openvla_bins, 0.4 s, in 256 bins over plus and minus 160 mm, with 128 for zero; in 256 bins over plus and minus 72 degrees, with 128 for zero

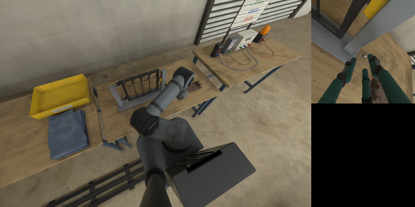R 134 -156 1028, -18 -29 94, -19 -93 -32, 38. Base. Camera 929, 0 -49 -87

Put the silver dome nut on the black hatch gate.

134 112 177 131 127 131 76 128 128 128
